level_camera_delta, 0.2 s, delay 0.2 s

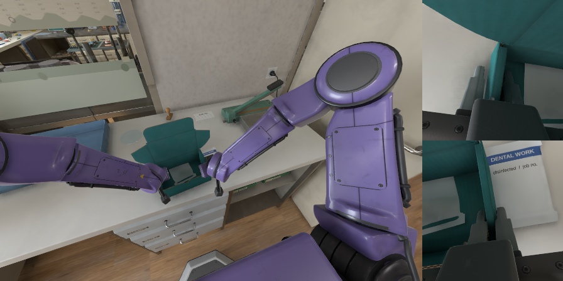R -18 544 355, -23 82 52, 91 0 40, 13. L -233 574 324, -22 84 50, 91 0 41, 24. Base. Camera 599, 0 72 69, 100 0 0

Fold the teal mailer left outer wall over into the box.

R500505501499500500487 L497513503503500503491 B500500500
